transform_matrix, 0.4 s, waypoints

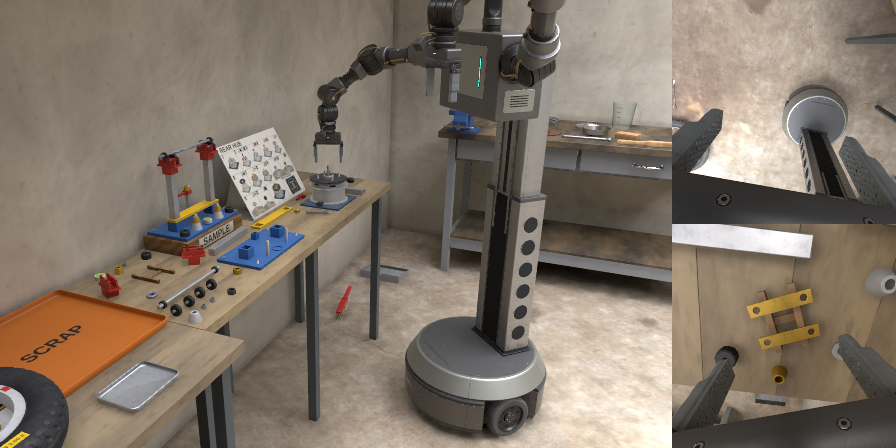R 397 -653 110, 0 1 -100, 91 -41 -1, 98. L 449 373 541, 0 0 -100, 0 -100 0, 110. Base. Camera 1288 1807 785, -33 -88 -35, -94 35 0
right matrix: 0.407 0.914 -0.004 0.397 0.913 -0.407 0.012 -0.653 0.009 -0.009 -1.000 0.110; gripper: 0.098
left matrix: 1.000 0.000 0.000 0.449 0.000 -1.000 0.000 0.373 0.000 0.000 -1.000 0.541; gripper: 0.110
base: 0.000 0.000 0.000

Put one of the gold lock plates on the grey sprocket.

right matrix: 0.377 0.926 0.000 0.391 0.926 -0.377 0.003 -0.671 0.003 -0.002 -1.000 0.044
left matrix: 1.000 0.001 -0.001 0.449 0.001 -1.000 0.000 0.374 -0.001 0.000 -1.000 0.541
